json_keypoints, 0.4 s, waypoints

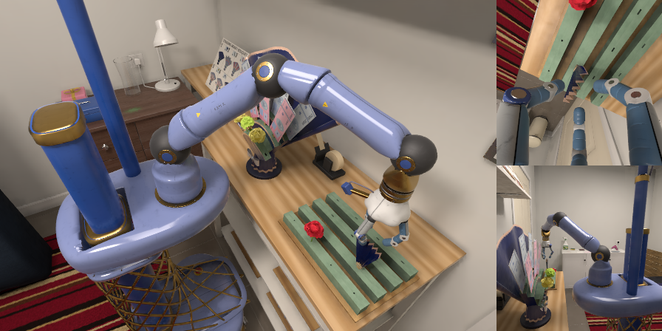R 437 -432 185, 0 1 -100, 100 -1 0, 46, tips 0 -31 146, 26 16 147, -27 16 146. Base. Camera -6 -645 754, 34 68 -65, 89 -46 -2
{"arm": {"points": [436.8, -433.7, 305.1, 404.0, -432.0, 185.1, 469.8, -432.4, 185.2], "thumb": [0.0, -31.1, 146.3], "index": [26.3, 15.6, 146.7], "middle": [-26.8, 15.6, 146.5]}, "base": [0.0, 0.0, 0.000]}

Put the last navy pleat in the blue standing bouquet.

{"arm": {"points": [438.1, -438.0, 274.7, 410.3, -437.3, 154.6, 466.3, -437.6, 154.7], "thumb": [0.0, -27.0, 146.3], "index": [21.1, 12.3, 146.7], "middle": [-22.8, 13.6, 146.5]}, "base": [0.0, 0.2, 0.000]}
